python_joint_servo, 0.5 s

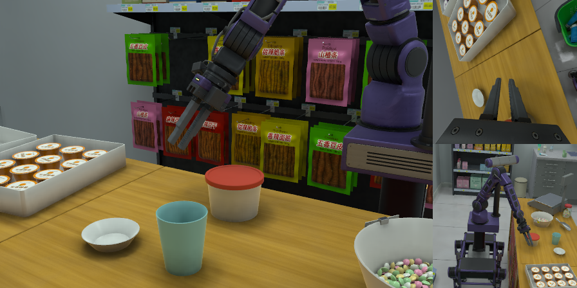R joints -57 22 -8 124 -65 -2 -34, 369 403 105, 39 43 -82, -39 -73 -57, 16. Torso joints 71. Camera -136 1118 361, 48 -83 -29, -87 -50 0
arm.servo_j([-0.988, 0.380, -0.143, 2.165, -1.141, -0.038, -0.586])
arm.gripper.move(0.016)
torso.move(0.071)

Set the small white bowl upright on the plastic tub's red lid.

arm.servo_j([-0.875, 0.548, 0.217, 1.935, -1.203, 0.107, -0.486])
